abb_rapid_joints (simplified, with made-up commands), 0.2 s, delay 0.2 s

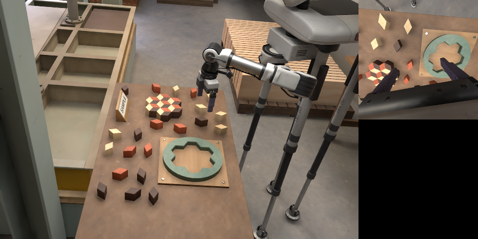R joints -81 109 73 113 66 97 143, 632 140 208, 0 0 -100, 0 100 0, 110. Torso joints 616. Base. Camera 1182 1265 1020, -29 -75 -59, -95 30 9
MoveAbsJ [-80.6,108.6,73.0,113.1,66.1,97.5,143.1], v10, fine, tool0;
g_MoveTo 110.0;
Set_torso [615.6];
Set_base [0.0,0.0,0.0];

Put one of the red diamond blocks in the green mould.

MoveAbsJ [-80.7,108.5,73.0,113.1,66.1,97.5,143.3], v150, fine, tool0;
Set_base [-4.0,-43.4,-0.6];
